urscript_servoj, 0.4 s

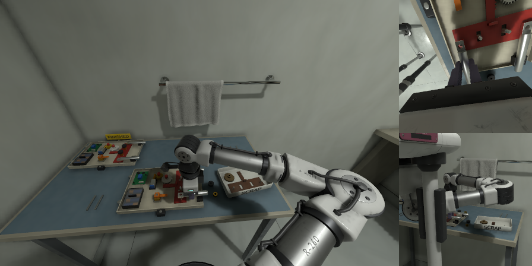R joints 69 98 -79 138 104 -92 -21, 553 8 42, 0 -1 -100, 100 2 0, 17. Torso joints 481. Base. Camera 259 -5 520, 83 -5 -56, -6 -100 0
servoj([1.1965, 1.7125, -1.3714, 2.4120, 1.8130, -1.6034, -0.3609])
rq_move(215)
set_torso([0.481])
set_base([0.000, 0.000, 0.0000])

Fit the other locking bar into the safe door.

servoj([1.1970, 1.7119, -1.3779, 2.4122, 1.8066, -1.6000, -0.3617])
rq_move(255)
